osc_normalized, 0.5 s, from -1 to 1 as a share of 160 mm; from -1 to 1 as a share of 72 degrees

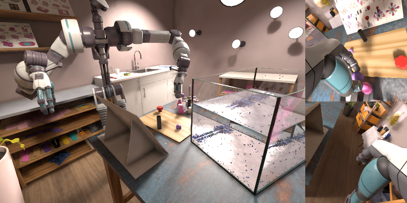R 447 -362 252, 0 0 -100, 100 0 0, 119, tips 21 -14 152, 30 130 154, 6 130 155. L 464 416 149, 0 0 -100, -69 72 0, 24, tips 21 -35 153, 30 -80 155, 6 -78 154. Camera 1262 -199 470, -84 42 -34, 47 88 -7

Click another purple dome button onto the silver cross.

[0.001, 0.000, 0.000, 0.000, 0.000, 0.000, -1.00, 0.000, 0.000, 0.000, 0.000, 0.000, 0.000, 0.000, 0.000, 0.000, 0.071, 0.212, -0.025, -0.003, 0.001, 0.075, 0.85, 0.000, 0.000, 0.000, 0.000, 0.000, 0.000, 0.000, 0.000, 0.000]
